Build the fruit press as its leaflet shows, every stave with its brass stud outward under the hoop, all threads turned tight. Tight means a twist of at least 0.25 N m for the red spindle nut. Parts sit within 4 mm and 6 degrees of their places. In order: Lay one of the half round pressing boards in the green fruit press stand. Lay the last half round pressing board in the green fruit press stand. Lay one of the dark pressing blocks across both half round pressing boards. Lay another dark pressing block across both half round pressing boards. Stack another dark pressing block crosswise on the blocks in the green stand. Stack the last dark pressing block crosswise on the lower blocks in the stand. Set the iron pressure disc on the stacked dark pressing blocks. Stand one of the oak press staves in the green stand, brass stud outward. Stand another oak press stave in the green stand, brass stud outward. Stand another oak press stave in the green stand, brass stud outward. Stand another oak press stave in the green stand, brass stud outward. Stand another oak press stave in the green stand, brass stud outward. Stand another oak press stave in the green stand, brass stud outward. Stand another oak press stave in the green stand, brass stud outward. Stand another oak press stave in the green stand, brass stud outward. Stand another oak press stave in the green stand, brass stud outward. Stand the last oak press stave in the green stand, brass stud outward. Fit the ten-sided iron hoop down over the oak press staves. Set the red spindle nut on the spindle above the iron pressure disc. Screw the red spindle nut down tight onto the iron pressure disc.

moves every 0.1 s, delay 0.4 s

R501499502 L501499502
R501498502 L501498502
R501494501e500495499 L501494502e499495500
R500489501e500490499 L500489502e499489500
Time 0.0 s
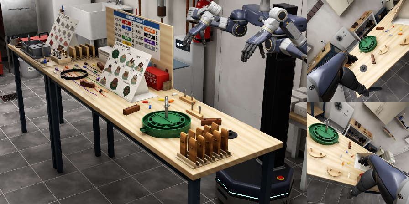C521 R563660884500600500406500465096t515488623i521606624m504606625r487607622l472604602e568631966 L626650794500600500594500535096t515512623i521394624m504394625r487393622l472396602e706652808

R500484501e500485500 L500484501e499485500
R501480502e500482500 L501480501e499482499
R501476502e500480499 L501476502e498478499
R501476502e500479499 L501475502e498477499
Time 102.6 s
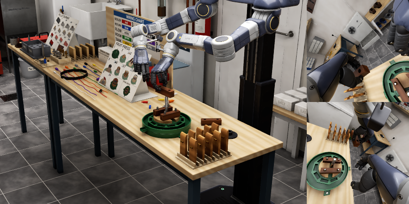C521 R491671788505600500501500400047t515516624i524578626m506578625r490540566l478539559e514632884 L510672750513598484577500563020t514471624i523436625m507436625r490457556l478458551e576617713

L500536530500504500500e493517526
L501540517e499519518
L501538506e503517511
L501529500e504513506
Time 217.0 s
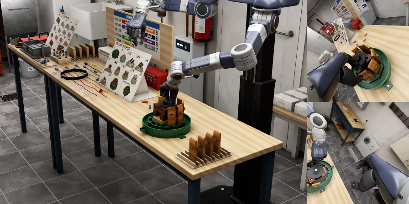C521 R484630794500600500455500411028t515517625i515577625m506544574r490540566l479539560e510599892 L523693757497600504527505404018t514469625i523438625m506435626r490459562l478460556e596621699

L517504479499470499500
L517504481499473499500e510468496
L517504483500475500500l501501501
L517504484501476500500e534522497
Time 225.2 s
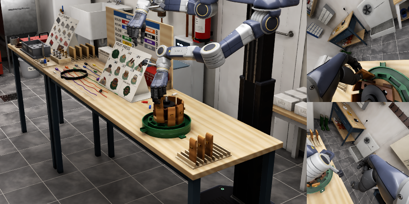C521 R485630794500600500455500411028t515517625i515577625m506544574r490540566l479539560e510599891 L507694759510599495538501593007t515464624i524442625m507442625r490458556l478459551e568630733

L502499499
hold
hold
hold
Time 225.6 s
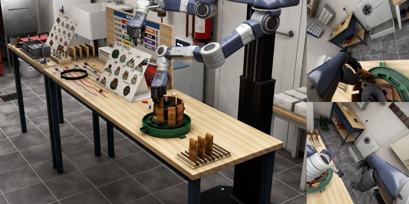C521 R484630794500600500455500411028t515517625i515577625m506544574r490540566l479539560e510599892 L507694759510599495538501593007t515464624i524442625m507442625r490458556l478459551e568630733

hold
L502500499
L502501499499500499500
L502502499498500499500
L502503500
L502504500
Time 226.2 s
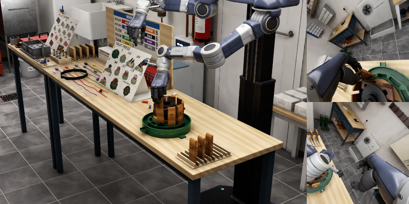C521 R485630794500600500455500411028t515517625i515577625m506544574r490540566l479539560e510599891 L507694759510599496538501593007t515464624i524442625m507442625r490458556l478459551e568630733

L501505500
L502504501
L502502502
L502501502
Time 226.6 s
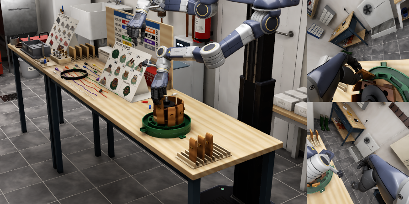C521 R485630794500600500455500411028t515517625i515577625m506544574r490540566l479539560e510599891 L507695759511599494538502593007t515464624i524442625m507442625r490458556l478459551e568630734

L502501501
L500501500
L499501500
L499500501
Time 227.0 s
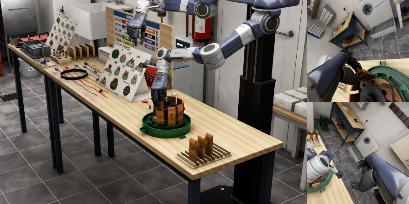C521 R485630794500600500455500411028t515517625i515577625m506544574r490540566l479539560e510599891 L508697759511599494538502593007t515464624i524442625m507442625r490458556l478459551e568631734

L500500500
L501501499
L503502499501500502500
L505503498
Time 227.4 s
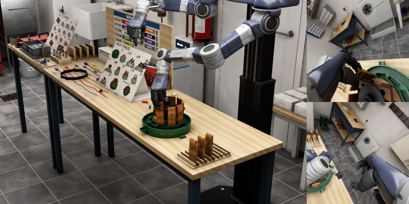C521 R485630794500600500455500411028t515517625i515577625m506544574r490540566l479539560e510599891 L507698760511599494538502593007t515464624i524442625m507442625r490458556l478459551e568632735

L506504497501500503500
L506504498501500503500
L505503498501500503500
L505503498501500503500
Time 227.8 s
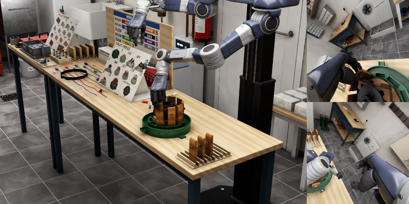C521 R484630794500600500455500411028t515517625i515577625m506544574r490540566l479539560e510599891 L507698760510599494538502593007t515464624i524442625m507442625r490458556l478459551e569632735

L505504499501500503500
L505504499501500503500
L505504498501500502500
L504503499501500502500t501490497i499505498m499506497
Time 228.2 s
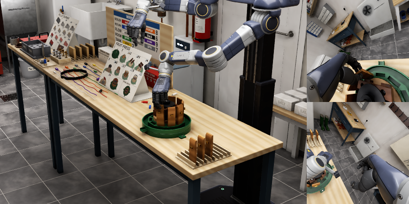C521 R485630794500600500455500411028t515517625i515577625m506544574r490540566l479539560e510599891 L508700759505600496538502593007t515464624i524442625m507442625r490458556l478459551e571634732

Lt500499500i500501500m500501500
Lt500501500i500499500m500498500
Lt500502500i500497500m500497500
Lt500503500i500496500m500496500
